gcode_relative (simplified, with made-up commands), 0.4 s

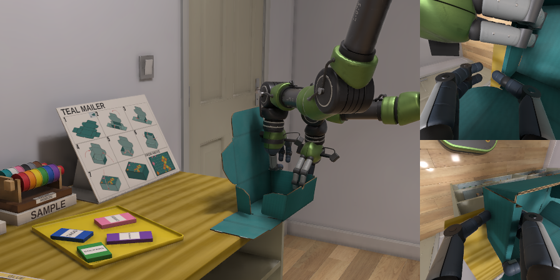R 435 -150 29, 5 46 -89, -12 88 45, 5, tips 0 -6 142, 12 16 145, -12 16 145. L 503 -151 95, 12 -62 -77, -7 77 -63, 16, tips 0 12 142, 12 -21 147, -12 -21 147. Base. Camera -248 1217 478, 59 -78 -20, -80 -60 1

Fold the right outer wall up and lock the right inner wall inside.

T1 G91 G1 X0.6 Y-0.2 Z2.6 A0.0 B0.2 C-0.1 S0.0
T2 G91 G1 X1.8 Y-8.4 Z17.9 A0.0 B0.0 C0.0 S62.5
T2 M100 (thumb) 0.0 2.3 -0.3
T2 M100 (index) 0.0 -1.6 0.0
T2 M100 (middle) 0.0 -1.6 0.0
